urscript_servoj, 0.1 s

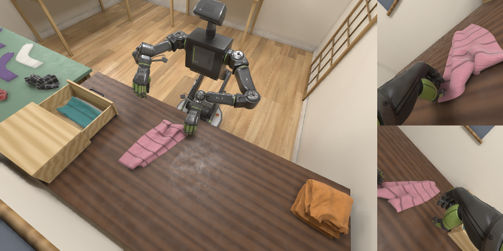R joints 83 28 -48 91 55 -90 31, 588 -110 205, 16 5 -99, 94 31 17, 34, tips 15 22 124, 21 71 125, 4 71 125, -12 72 122, -28 74 109. L joints 80 41 -87 109 27 -79 83, 577 154 20, 31 4 -95, -94 -14 -31, 13, tips 13 -32 125, 21 -60 126, 4 -61 125, -12 -61 122, -28 -63 110. Torso joints 244. Base. Camera 1072 392 886, -51 -24 -83, -49 87 5
servoj([1.4465, 0.4831, -0.8368, 1.5944, 0.9574, -1.5668, 0.5334]) # right
rq_move(165) # right
set_thumb([0.015, 0.022, 0.124]) # right
set_index([0.021, 0.071, 0.125]) # right
set_middle([0.004, 0.071, 0.125]) # right
set_ring([-0.012, 0.072, 0.122]) # right
set_little([-0.028, 0.074, 0.109]) # right
servoj([1.3962, 0.7107, -1.5118, 1.9057, 0.4792, -1.3714, 1.4443]) # left
rq_move(219) # left
set_thumb([0.013, -0.032, 0.125]) # left
set_index([0.021, -0.060, 0.126]) # left
set_middle([0.004, -0.061, 0.125]) # left
set_ring([-0.012, -0.061, 0.122]) # left
set_little([-0.028, -0.063, 0.110]) # left
set_torso([0.244])
set_base([0.000, 0.000, 0.0000])

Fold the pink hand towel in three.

set_index([0.021, 0.072, 0.125]) # right
set_middle([0.004, 0.072, 0.125]) # right
set_little([-0.028, 0.073, 0.110]) # right
servoj([1.3973, 0.7082, -1.5102, 1.9023, 0.4829, -1.3737, 1.4399]) # left
rq_move(203) # left
set_thumb([0.016, -0.026, 0.126]) # left
set_index([0.021, -0.061, 0.125]) # left
set_base([0.000, 0.000, -0.0001])
